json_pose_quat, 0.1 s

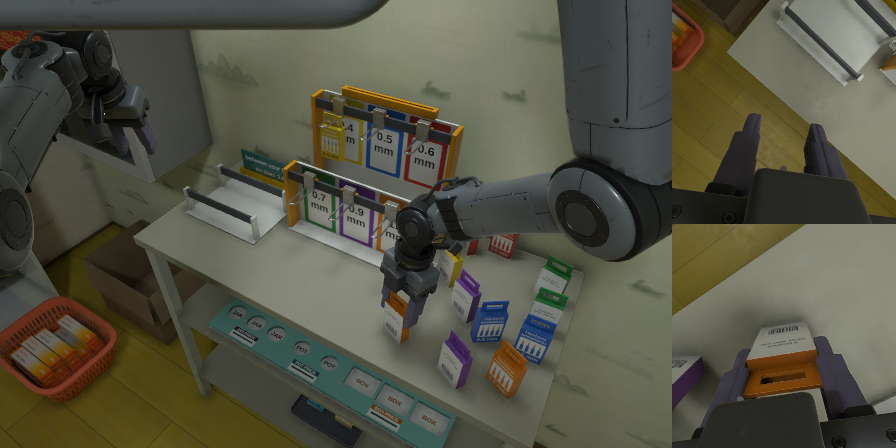R 197 -211 68, -9 11 -99, 79 61 0, 51. L 366 271 322, 34 0 -94, 0 -100 0, 40. Base. Camera -356 -109 753, 76 2 -65, 2 -100 -1
{"right": {"position": [0.197, -0.211, 0.068], "rotation": [0.063, -0.438, -0.896, -0.030], "gripper": 0.051}, "left": {"position": [0.366, 0.271, 0.322], "rotation": [0.001, 0.985, 0.000, 0.174], "gripper": 0.040}, "base": [0.000, 0.000, 0.000]}

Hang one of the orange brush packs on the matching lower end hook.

{"right": {"position": [0.197, -0.211, 0.072], "rotation": [0.066, -0.444, -0.893, -0.030], "gripper": 0.050}}
